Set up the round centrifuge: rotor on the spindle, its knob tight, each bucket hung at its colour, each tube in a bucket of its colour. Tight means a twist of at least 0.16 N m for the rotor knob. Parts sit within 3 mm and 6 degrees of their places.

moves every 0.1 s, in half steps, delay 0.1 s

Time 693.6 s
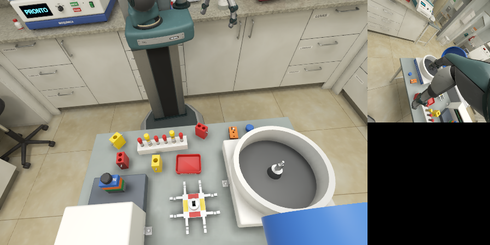C553 R520567397500600500569500427096t515488623i521606624m504606625e439487475

hold
B505500500
B516500500
B526500500
B527500500
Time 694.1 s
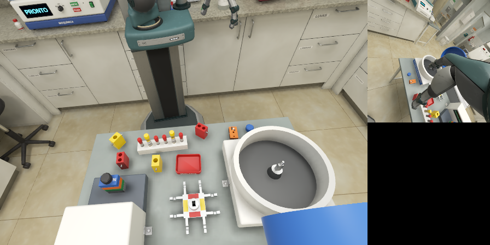C553 R521567391500600500569500427096t515488623i521606624m504606625e440487469

B516500500
hold
hold
hold
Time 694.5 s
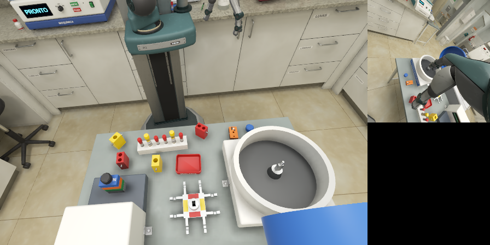C553 R522567387500600500569500427096t515488623i521606624m504606625e441487465

hold
hold
hold
hold
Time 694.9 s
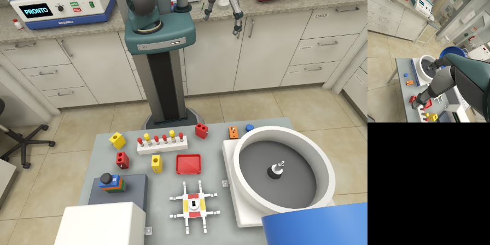C553 R522567387500600500569500427096t515488623i521606624m504606625e441487465

hold
hold
hold
hold
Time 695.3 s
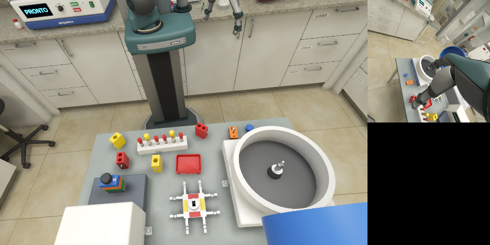C553 R522567387500600500569500427096t515488623i521606624m504606625e441487465

Ri501500500m501500500
Ri502500500
Ri502500500m502500500
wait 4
R493498470500508500500t500503501i501496501m500496500
R485496436500514500500t500511501i501485501m500488500
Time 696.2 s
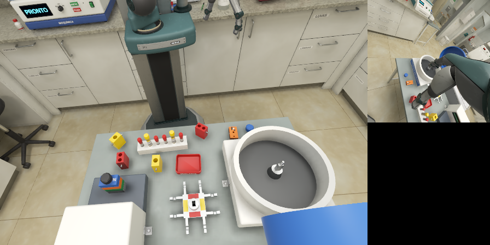C553 R522567386500600500568500427096t515488623i523605624m506606625e442487465

R478500407500520502500t500511501m500488500
R472508387500524502500t500513500i500489500m500488500
R469522379498524500500t500511500i500489500m500488500
R467536378498520500500t500512500i500488500m500488500
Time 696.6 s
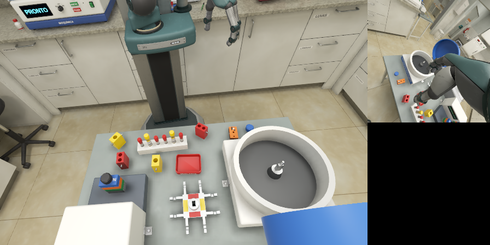C553 R517568366500600501556501417074t515502624i524589626m506592625e452486453

R468550384498518502500t500512500m500489500
R469560391498516502500t500510500i499498500m500496500
R470568395498514500500t500502500i500499500m500496500
R471574399498514500500t500504499i500496499m500496499
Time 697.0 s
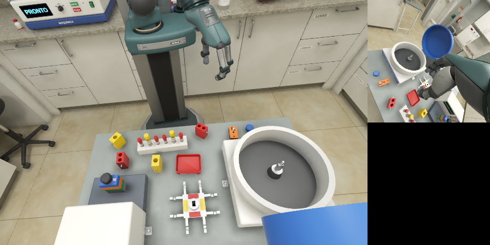C553 R512579342499600501544501410050t515515624i524580626m506581625e462489434

R471578401498512500500t501517497i499489499m500489498
R473582404496510501500t500506500i500497500m500497500
R476580410496508501500t500496501i500503501m500503501
R478578419498508500500
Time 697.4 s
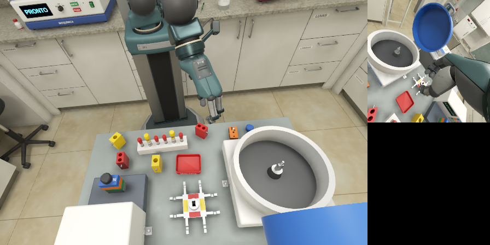C553 R506597321499600500537501407035t516524624i523573625m506574625e467497413

R480574429498508500500
R483570438498506500500
R484566444498504500500
R485568447498504500500
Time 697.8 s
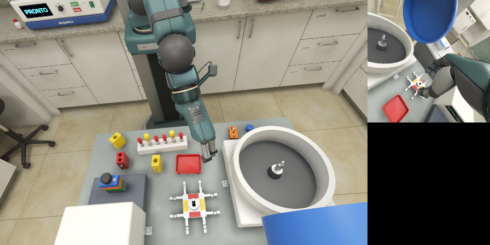C553 R503612306499600500532501405047t515516625i524578626m506579625e470508398

R487570449498504500500
R487570449498504500500
R486570451498504500500
R488570453500504500500
